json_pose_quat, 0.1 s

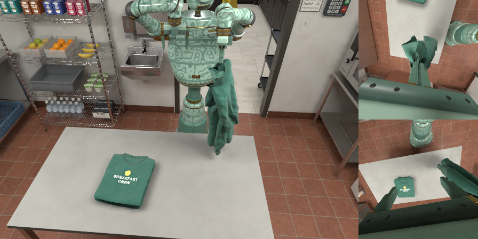R 389 -135 705, 0 0 -100, 0 100 0, 110. L 542 92 704, 18 1 -98, -97 18 -17, 3. Base. Camera 1648 -96 1297, -75 -1 -66, -1 100 0
{"right": {"position": [0.389, -0.135, 0.705], "rotation": [0.002, 0.000, -1.000, 0.000], "gripper": 0.110}, "left": {"position": [0.542, 0.092, 0.704], "rotation": [0.072, -0.639, 0.764, -0.054], "gripper": 0.003}, "base": [0.000, 0.000, 0.000]}

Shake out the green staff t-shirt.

{"right": {"position": [0.389, -0.135, 0.713]}, "left": {"position": [0.542, 0.092, 0.712], "rotation": [0.072, -0.638, 0.765, -0.054], "gripper": 0.000}}
